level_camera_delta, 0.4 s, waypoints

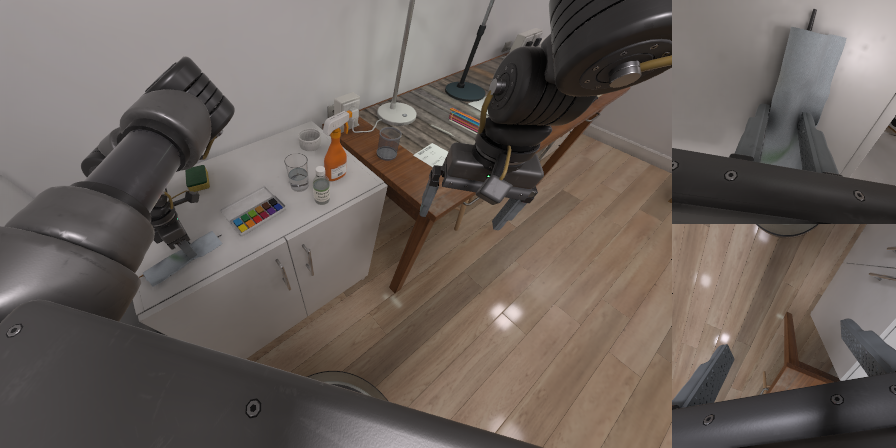R 213 333 275, 0 100 0, -97 0 24, 110. L -410 606 375, 6 100 -7, 64 -10 -76, 30. Base. Camera 620, 0 79 61, 100 0 0

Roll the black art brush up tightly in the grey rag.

R500500500 L500501499500500500490 B500500500
